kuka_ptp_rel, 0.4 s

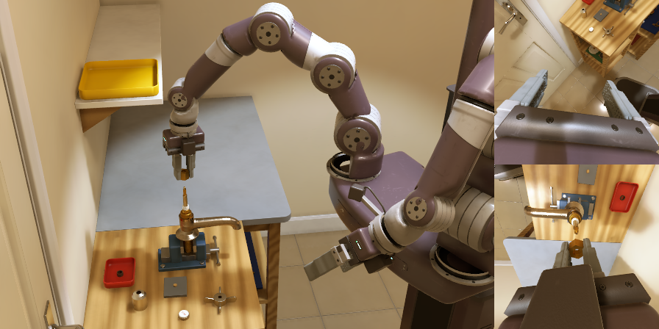R joints 36 25 22 91 0 39 -123, 406 -441 1059, 4 -4 -100, 100 -4 4, 23. L joints 14 -16 21 147 85 36 11, 321 118 1150, 46 -49 -74, -89 -29 -36, 94. Torso joints 808. Base. Camera 809 804 1871, -36 -77 -52, -91 42 0

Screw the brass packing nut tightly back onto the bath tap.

R: PTP_REL {A1 -1.26, A2 1.99, A3 0.19, A4 -1.11, A5 -0.45, A6 0.99, A7 -0.47}
R: GRIP(0.0)
L: PTP_REL {A1 0.15, A2 -0.02, A3 0.01, A4 0.03, A5 -0.06, A6 0.08, A7 -0.08}
